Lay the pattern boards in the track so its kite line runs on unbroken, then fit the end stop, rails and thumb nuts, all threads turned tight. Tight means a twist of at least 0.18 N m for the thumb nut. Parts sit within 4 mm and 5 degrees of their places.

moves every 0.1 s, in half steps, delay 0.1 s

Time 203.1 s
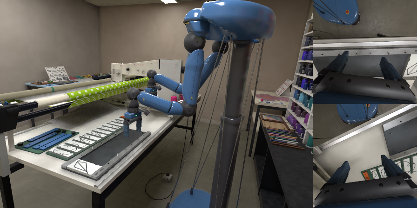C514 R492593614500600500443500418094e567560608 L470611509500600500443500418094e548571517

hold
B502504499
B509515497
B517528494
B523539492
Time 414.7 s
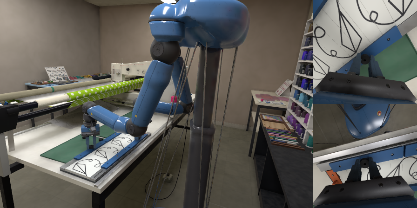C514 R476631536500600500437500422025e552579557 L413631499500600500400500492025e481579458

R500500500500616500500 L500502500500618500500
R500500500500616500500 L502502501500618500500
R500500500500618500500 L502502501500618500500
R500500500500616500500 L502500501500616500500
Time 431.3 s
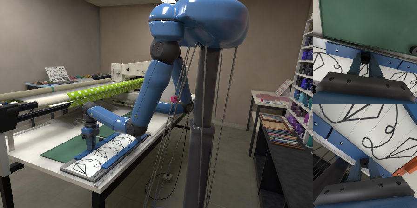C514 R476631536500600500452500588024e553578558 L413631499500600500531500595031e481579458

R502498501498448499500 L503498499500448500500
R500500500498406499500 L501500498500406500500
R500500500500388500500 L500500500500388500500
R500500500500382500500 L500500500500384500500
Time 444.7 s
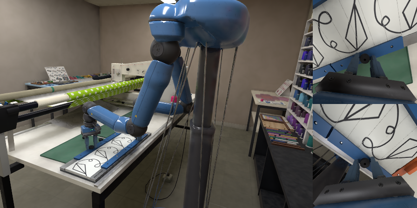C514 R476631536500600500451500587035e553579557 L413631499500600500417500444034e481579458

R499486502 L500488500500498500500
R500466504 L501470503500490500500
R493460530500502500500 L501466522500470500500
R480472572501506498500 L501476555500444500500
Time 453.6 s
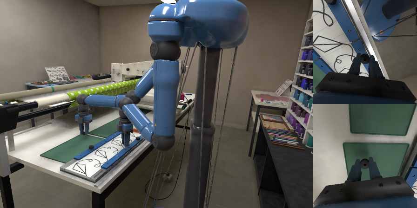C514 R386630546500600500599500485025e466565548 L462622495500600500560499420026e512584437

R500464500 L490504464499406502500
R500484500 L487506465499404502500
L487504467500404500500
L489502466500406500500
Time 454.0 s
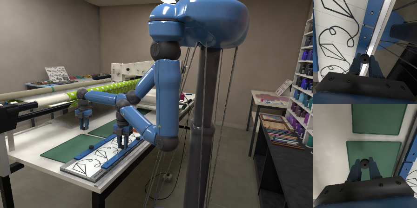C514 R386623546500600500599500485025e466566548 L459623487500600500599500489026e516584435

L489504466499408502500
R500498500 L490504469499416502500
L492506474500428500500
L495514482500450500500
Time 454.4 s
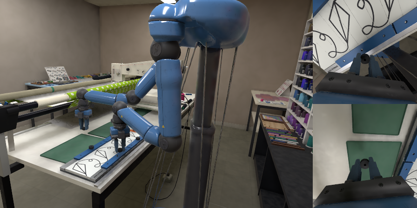C514 R386623546500600500599500485025e466566548 L457624481500600500589500545026e519583434

L498522490500472500500
L500518496500486500500
L498510499
L500504500
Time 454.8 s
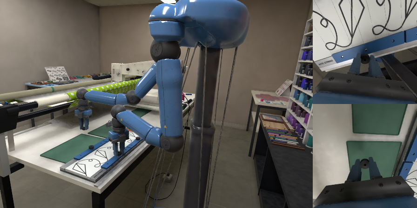C514 R386623546500600500599500485025e466566548 L456628479500600500578500562026e521583433

hold
hold
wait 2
L495500506
L490502513
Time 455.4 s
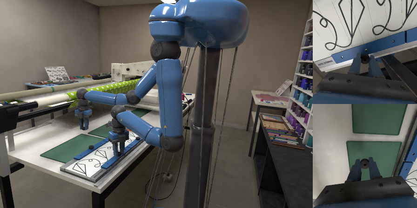C514 R386623546500600500599500485025e466566548 L456628479500600500578500562026e521583433

L488502516
L491500515
L493500510
hold
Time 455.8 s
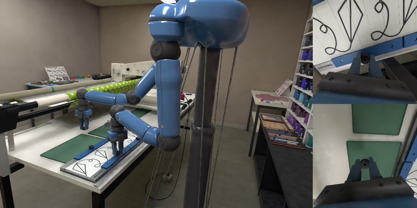C514 R386623546500600500599500485025e466566548 L454629482500600500578500562026e517584435

L500504500
L500508500
L500510500
L500508500
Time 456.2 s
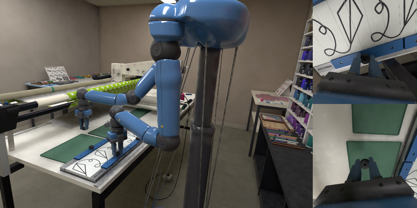C514 R386623546500600500599500485025e466566548 L454630482500600500578500562026e517584435

hold
hold
R519500502500486500500
R544502505500466500500
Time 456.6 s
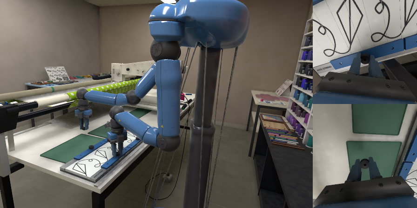C514 R386623546500600500599500486025e466565548 L454631482500600500578500562026e517584435

R577502509500444500500
R602502512500426500500
R615504514500416500500
R618504513501412498500
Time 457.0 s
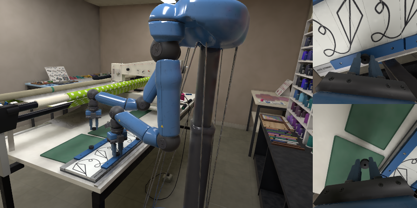C514 R405623548499600500594501533025e481575549 L454631482500600500578500562026e517584435

R616504512501412498500
R614504511501414498500
R601506511501424498500
R580508508501440498500
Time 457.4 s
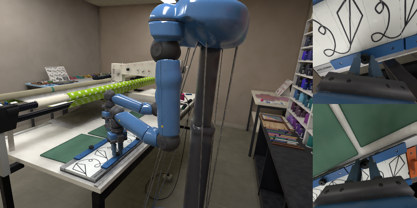C514 R430624550499600500555500584025e505583549 L454631482500600500578500562026e517584435

R552516507500460500500
R527522504500480500500
R511516501499492497500
R503510499
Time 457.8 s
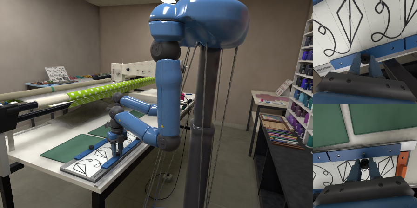C514 R440628552500600500531500595025e518584549 L454631482500600500578500562026e517584435

R498504499500500500500
hold
hold
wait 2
R491500505
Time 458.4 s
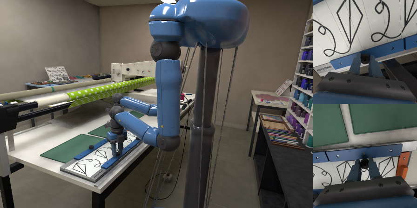C514 R440628551500600500531500595025e519584549 L454631482500600500578500562026e517584435

R481500507
R479502508
R481502507
R487500505
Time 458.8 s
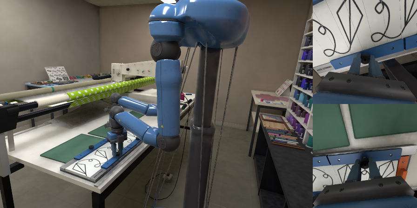C514 R436629553500600500531500595025e515584549 L454631482500600500578500562026e517584435

R493500501
R497504501
R498508499
R500510500
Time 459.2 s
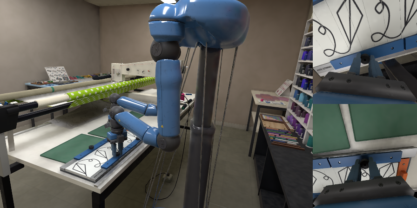C514 R435630553500600500531500595025e514584549 L454631482500600500578500562026e517584435

R500510500
hold
hold
R500502500500548500500 L502502501500550500500
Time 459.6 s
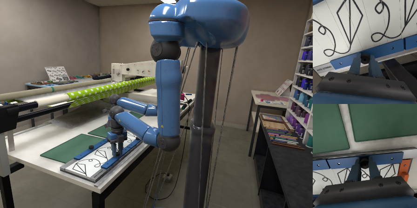C514 R435631553500600500531500595025e514584549 L454631482500600500578500562026e517584435

R500502500500598500500 L502502501500600500500
R500502500500616500500 L502502501500616500500
R501502498500618500500 L502502501500616500500
R501502498500618500500 L502502501500618500500
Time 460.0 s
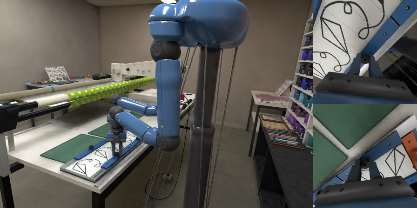C514 R435631554500600500585500553025e514584549 L453631482500600500600500497026e517584435

R499502497500618500500 L502502501500618500500
R499502497500618500500 L502502501500618500500
R497502497500618500500 L502502501500620500500
R496502498500618500500 L504502502500620500500
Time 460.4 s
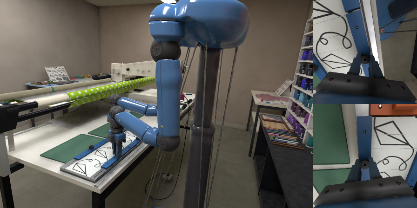C514 R436631554500600500594500467025e514584549 L453631482500600500560500420026e517584435

R496502498500618500500 L504502500500618500500
R496502498500618500500 L504502500500618500500
R495502497500618500500 L504502500500618500500
R494502499502618501500 L504502500500618500500
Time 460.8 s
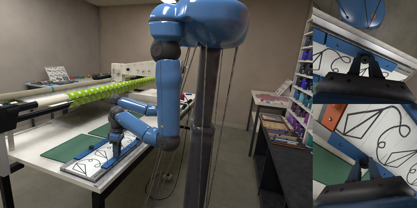C514 R436631553501600500534500406025e514584549 L453631482499600500476500403026e517584435

R494502499502618501500 L504502500500618500500
R493502501502618501500 L503502497500618500500
R495502502502618501500 L503502497498618499500
R495502502502618501500 L503502497498618499500
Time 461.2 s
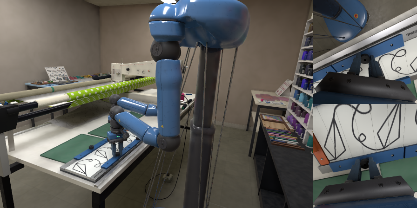C514 R436631553501600499448500415025e514584549 L453631483499600501409500458026e517584435

R495502502502618501500 L503502497498618499500
R497502503502618501500 L503502497498618499500
R496502505503618499500 L502502496498618499500
R497502503503618499500 L502502496500618500500
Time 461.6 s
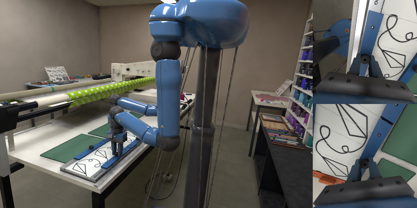C514 R435631553500600499400500498025e514584549 L454631483500600501416500555026e517584435

R498502504503618499500 L502502496500618500500
R498502504501618498500 L501502498499618502500
R498502504501618498500 L501502498499618502500
R498502504500618500500 L501502498500616500500
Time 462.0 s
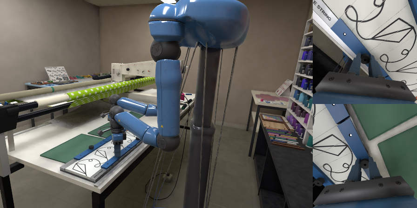C514 R435631553500600499428500569025e514584549 L454631482501600500479500598026e517584435

R501502503500610500510 L501502498500608500510
R501502503501566498508 L501500498500566500507
hold
R502502501500500500500 L500500500500500500500
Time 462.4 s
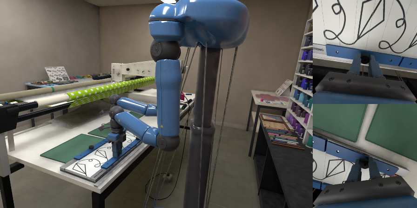C514 R435631553500600500482500598025e514584549 L454631482501600500540500592026e517584435

R500500500500488500500 L500500500500488500500
R500498500500448500500 L500500500500448500500
R500498500500406500500 L500500500500406500500
R500500500500388500500 L500500500500388500500
